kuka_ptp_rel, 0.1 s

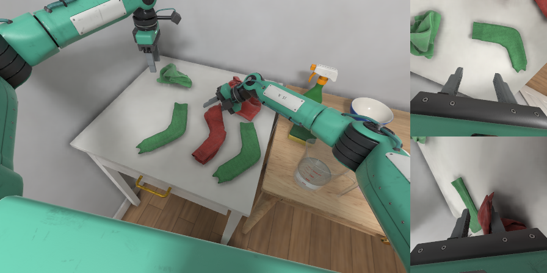R joints 70 8 -84 52 -58 54 -153, 701 121 810, -9 78 -62, -10 -62 -78, 34. L joints 93 42 -86 76 90 -96 -47, 701 320 992, 0 1 -100, -99 -17 0, 59. Torso joints 590. Base. Head 12 52. Camera 130 17 1373, 60 13 -79, 21 -98 0

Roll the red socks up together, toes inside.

R: PTP_REL {A1 0.17, A2 -0.04, A3 0.30, A4 -0.74, A5 0.20, A6 0.66, A7 -0.48}
